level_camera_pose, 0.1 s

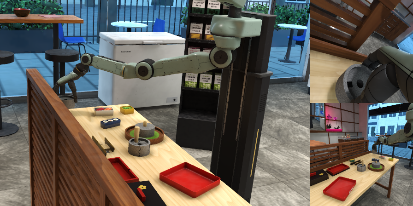R -455 718 2145, 0 100 0, -100 0 1, 93, tips 20 -2 150, 27 111 150, 5 110 150, -16 106 145. Camera 805, 2 31 95, 100 -7 0
R386679786500600500400500501093t500500500i500500500m500500500r500500500

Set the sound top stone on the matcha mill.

R387674786500600500400500501078t499528502i499479500m501489499
